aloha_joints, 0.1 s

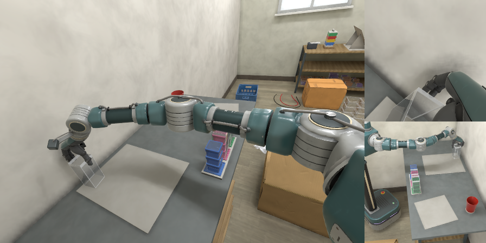R joints 87 42 -78 39 68 -59 24, 751 -445 136, 2 3 -100, 91 -41 0, 76, tips 15 2 125, 24 92 126, 6 92 125, -10 40 66, -21 39 60. Torso joints 607. Base. Camera 339 59 577, -2 -83 -56, -99 11 -13
[1.516, 0.738, -1.367, 0.688, 1.194, -1.025, 0.426, 0.79, 0.015, 0.002, 0.125, 0.024, 0.092, 0.126, 0.006, 0.092, 0.125, -0.010, 0.040, 0.066, -0.021, 0.039, 0.060, 0.607, 0.000, 0.000, 0.000]

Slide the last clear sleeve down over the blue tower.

[1.516, 0.742, -1.368, 0.696, 1.192, -1.027, 0.432, 0.79, 0.015, 0.002, 0.124, 0.024, 0.093, 0.126, 0.006, 0.092, 0.125, -0.010, 0.040, 0.065, -0.021, 0.039, 0.060, 0.607, 0.000, 0.000, 0.000]
